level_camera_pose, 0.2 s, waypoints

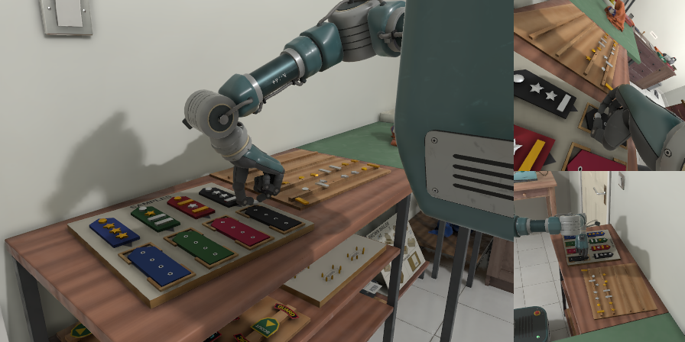R -2 295 706, 1 100 0, 78 -1 62, 3, tips 18 33 107, 18 58 108, 6 45 63, -10 43 56, -22 42 51. Base. Camera 1175, 0 30 95, 100 1 0
R500574426501600500578499562003t500500500i500500500m500500500r500500500l500500500 B500500500

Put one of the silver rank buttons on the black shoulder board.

R499574426501600500579500562000t500505497i501493496
